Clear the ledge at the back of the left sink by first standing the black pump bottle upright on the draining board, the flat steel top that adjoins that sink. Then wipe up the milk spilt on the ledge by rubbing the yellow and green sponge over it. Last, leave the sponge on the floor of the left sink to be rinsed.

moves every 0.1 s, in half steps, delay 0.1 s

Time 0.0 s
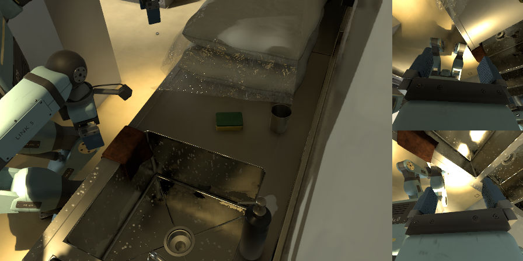C548 R428639378500600500535500407094e375609295 L453629495500600500535500406094e385598567

hold
R502500499
R507502496500504497500
R516506492501508494500
R527512486501512492500
R539516478500518487500e498518494
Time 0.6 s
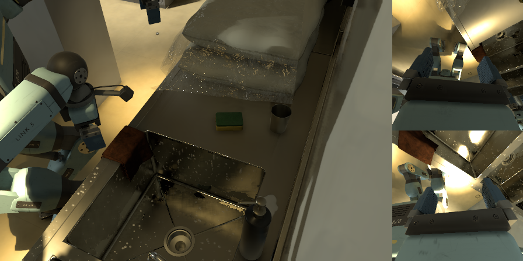C548 R430640377503600500532499405094e374610294 L453629495500600500535500407094e385598567

R548518471500522484500e499526493
R557524466500526482500e499526493
R565528460499530477500e498524494
R571532455498532476500e499530493
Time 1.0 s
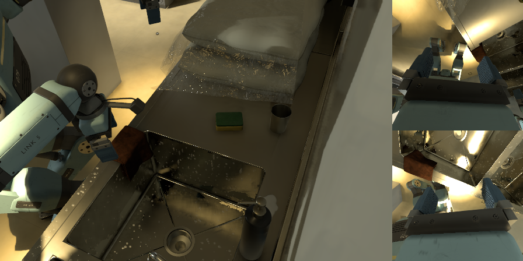C548 R440644372513599500517497401094e374614293 L453629495500600500535500406094e385598567

R575536449497534474500e502534493
R579538446497534471500e505540493
R581540444496534470500e509540495
R582542446495532468500e509538495
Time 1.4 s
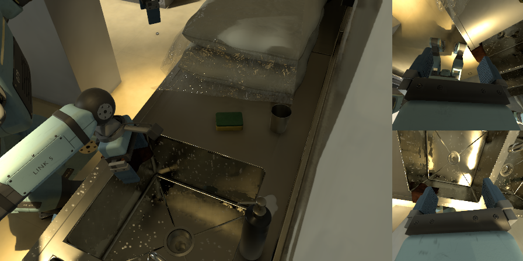C548 R457651361531595493491496401094e374622292 L453629495500600500535500406094e385598567

R581544447493530467500e516538500
R579544448492526465500e516538500
R576540454489522465500e516532500
R572538459489520465500e524532504
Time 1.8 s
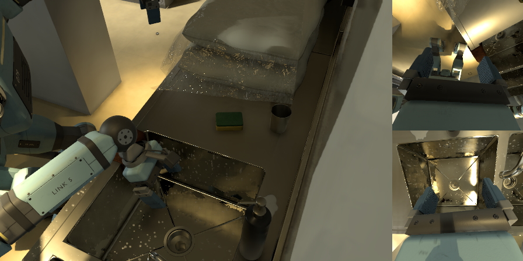C548 R475661349550584480467497406094e378630291 L453629495500600500535500406094e385598567

R567534466488516466500e523530502
R564530474488510466500e525522505
R559526480488506469500e525518505
R551522487487504472500e526516507
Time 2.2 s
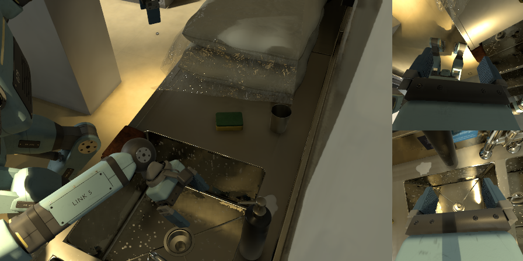C548 R490669342567567467456500410094e383636293 L453629495500600500535500406094e385598567

R546516493489500473500e522514508
R542512497487498474500
R536510499489496478500
R531508503490496482500
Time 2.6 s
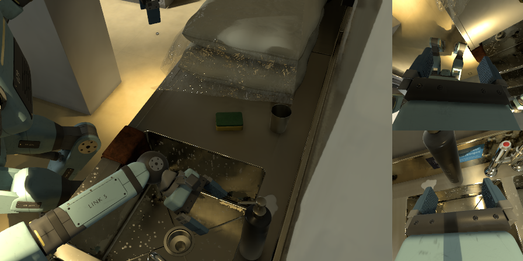C548 R501672340578549461455501411094e388640295 L453629495500600500535500406094e385598567

R524506504490496485500
R517504505493494488500
R513504503496496493500
R507502502498498494500e504496502
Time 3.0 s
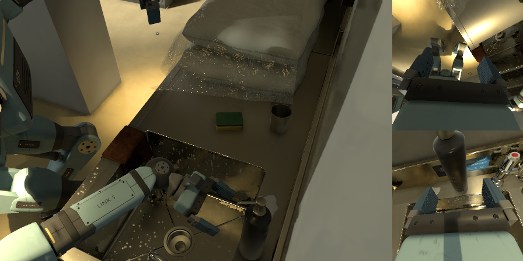C548 R506674341585536461458500409094e391641296 L453629495500600500535500406094e385598567

Re502494499
R500500500500500500500
hold
hold
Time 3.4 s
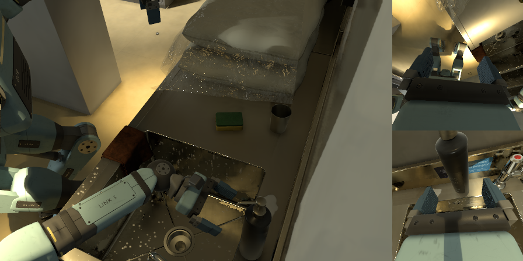C548 R507674341586534462459500409094e391641296 L453629495500600500535500407094e385598567

R516502492
R533504483
R543508480
R546508478
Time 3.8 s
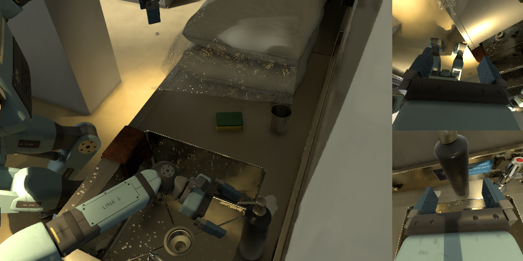C548 R512675339586534461459500409094e394642298 L453629495500600500535500407094e385598567

R547506475
R545506479
R539506481
R531506485500500500460
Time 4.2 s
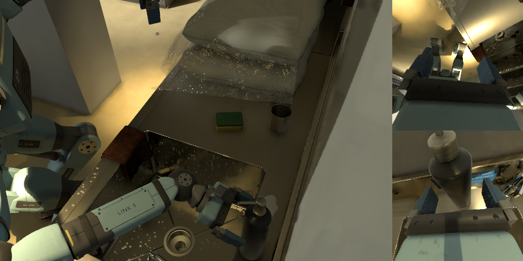C548 R521676334586534461459500409094e398644300 L453629495500600500535500407094e385598567

R520502489500500500460
R507500496500500500460
R503500500500500500463
R500500500
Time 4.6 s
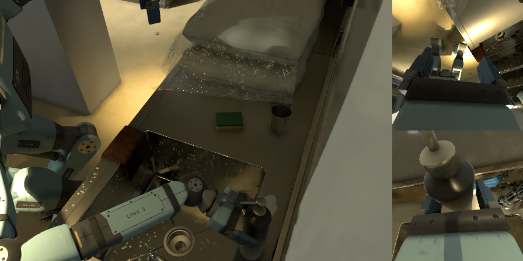C548 R526677332586534462459500409061e400646301 L453629495500600500535500407094e385598567

hold
hold
hold
R500498500
